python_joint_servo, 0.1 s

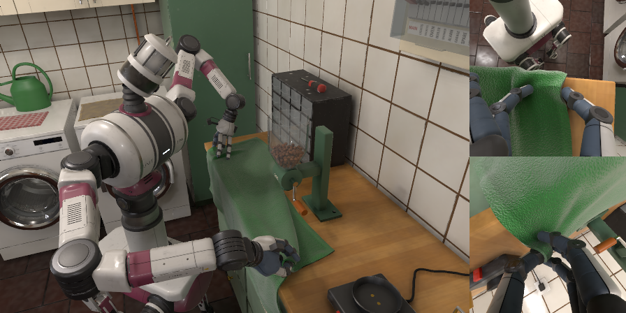R joints 91 48 99 89 -71 -45 -90, 694 -130 939, 34 70 -63, -59 68 44, 0, tips 0 -4 145, 23 -6 143, 0 13 149, -23 -6 143. L joints 51 134 107 143 -60 -66 -46, 151 399 899, -30 -35 -89, -72 69 -3, 46, tips 0 32 144, 23 -102 129, 0 -32 147, -23 -102 129. Torso joints 153. Camera 920 -774 1640, -43 76 -49, 88 47 -6
right.servo_j([1.590, 0.832, 1.721, 1.550, -1.246, -0.779, -1.577])
right.gripper.move(0.000)
right.move_thumb(0.000, -0.004, 0.145)
right.move_index(0.023, -0.006, 0.143)
right.move_middle(0.000, 0.013, 0.149)
right.move_ring(-0.023, -0.006, 0.143)
left.servo_j([0.881, 2.335, 1.874, 2.492, -1.039, -1.145, -0.801])
left.gripper.move(0.046)
left.move_thumb(0.000, 0.032, 0.144)
left.move_index(0.023, -0.102, 0.129)
left.move_middle(0.000, -0.032, 0.147)
left.move_ring(-0.023, -0.102, 0.129)
torso.move(0.153)

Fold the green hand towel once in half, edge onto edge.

right.servo_j([1.593, 0.832, 1.720, 1.553, -1.249, -0.779, -1.572])
right.move_thumb(0.000, 0.010, 0.138)
right.move_middle(0.000, -0.002, 0.143)
right.move_ring(-0.023, -0.005, 0.144)
left.servo_j([0.885, 2.333, 1.853, 2.489, -1.047, -1.133, -0.816])
left.gripper.move(0.057)
left.move_thumb(0.000, 0.044, 0.146)
left.move_middle(0.000, -0.032, 0.146)
left.move_ring(-0.023, -0.103, 0.129)
